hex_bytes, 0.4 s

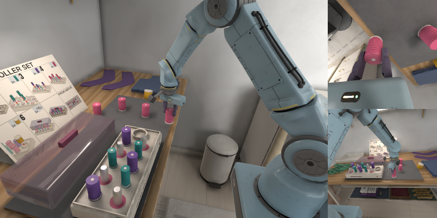R 42 422 728, 0 100 0, -84 0 54, 36. Base. Camera 523, 4 50 87, 100 -7 0

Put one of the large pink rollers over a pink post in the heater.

B9C78A6327F1802A2A9F4800800800
